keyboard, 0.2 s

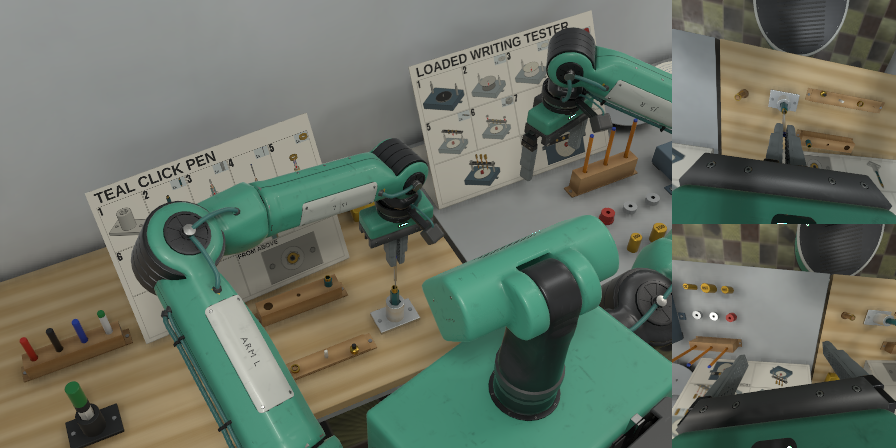R 323 965 1011, 0 100 0, -79 0 -61, 110. L 46 1039 859, -1 100 1, -92 -1 -40, 5. Camera 2035, -4 74 67, 100 5 0

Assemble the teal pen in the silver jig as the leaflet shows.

L> f12
